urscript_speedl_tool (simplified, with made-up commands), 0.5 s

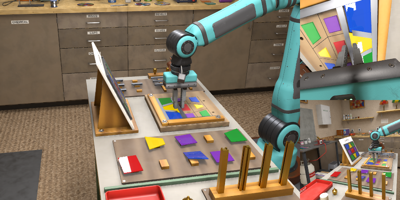R 111 555 1196, 0 100 0, -98 0 -20, 15. Camera 571, 1 41 91, 100 -1 0

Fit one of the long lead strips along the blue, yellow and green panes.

speedl(in_tool([0.003, 0.023, 0.000, 0.00, 0.00, 0.00]), a=5)
rq_move(220)
